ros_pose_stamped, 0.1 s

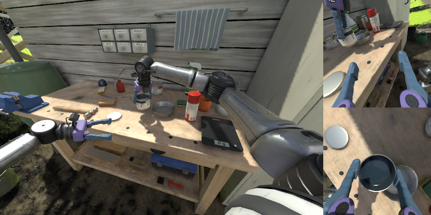R 663 -221 118, 36 1 -93, 4 -100 1, 83. L 553 -10 69, -13 -96 -26, -99 14 0, 100. Camera 118 -44 417, 73 -41 -54, -49 -87 0
right_pose: {position: {x: 0.6633, y: -0.2206, z: 0.1184}, orientation: {x: -0.983, y: -0.020, z: -0.183, w: 0.000}}
right_gripper: {position: 0.0826}
left_pose: {position: {x: 0.5528, y: -0.0103, z: 0.0687}, orientation: {x: 0.520, y: -0.598, z: 0.400, w: 0.461}}
left_gripper: {position: 0.1000}

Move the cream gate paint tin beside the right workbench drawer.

right_pose: {position: {x: 0.6227, y: -0.2096, z: 0.1195}, orientation: {x: -0.983, y: -0.050, z: -0.179, w: 0.008}}
right_gripper: {position: 0.0636}
left_pose: {position: {x: 0.5524, y: -0.0103, z: 0.0689}, orientation: {x: 0.520, y: -0.597, z: 0.400, w: 0.460}}
